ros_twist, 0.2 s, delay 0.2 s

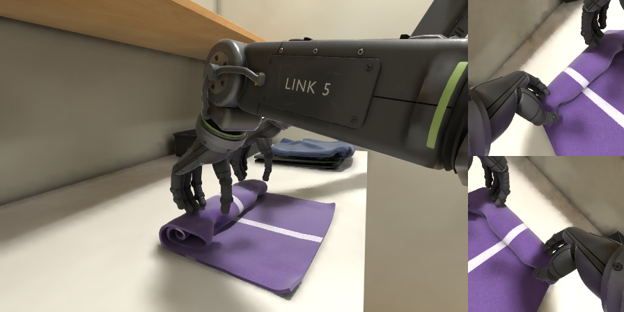R 458 22 63, -9 8 -99, 99 14 -8, 39, tips 13 14 105, 17 65 105, 4 65 105, -10 65 102, -23 67 92. L 461 177 61, -9 -7 -99, -98 18 8, 38, tips 13 -14 104, 18 -65 106, 3 -65 106, -11 -66 103, -23 -67 92. Base. Camera 260 481 220, 45 -86 -22, -89 -46 -1

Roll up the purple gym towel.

right_twist: {linear: {x: 0.026, y: 0.000, z: 0.004}, angular: {x: 0.02, y: 0.03, z: 0.02}}
right_gripper: {position: 0.039}
right_thumb: {thumb_x: 0.000, thumb_y: 0.000, thumb_z: 0.000}
right_index: {index_x: 0.000, index_y: 0.000, index_z: 0.000}
right_middle: {middle_x: 0.000, middle_y: 0.000, middle_z: 0.000}
right_ring: {ring_x: 0.000, ring_y: 0.000, ring_z: 0.000}
right_little: {little_x: 0.000, little_y: 0.000, little_z: 0.000}
left_twist: {linear: {x: 0.029, y: 0.000, z: 0.003}, angular: {x: -0.01, y: 0.06, z: 0.02}}
left_gripper: {position: 0.039}
left_thumb: {thumb_x: 0.000, thumb_y: 0.000, thumb_z: 0.000}
left_index: {index_x: 0.000, index_y: 0.000, index_z: 0.000}
left_middle: {middle_x: 0.000, middle_y: 0.000, middle_z: 0.000}
left_ring: {ring_x: 0.000, ring_y: 0.000, ring_z: 0.000}
left_little: {little_x: 0.000, little_y: 0.000, little_z: 0.000}
cmd_vel: {linear: {x: 0.000, y: 0.000}, angular: {z: 0.00}}
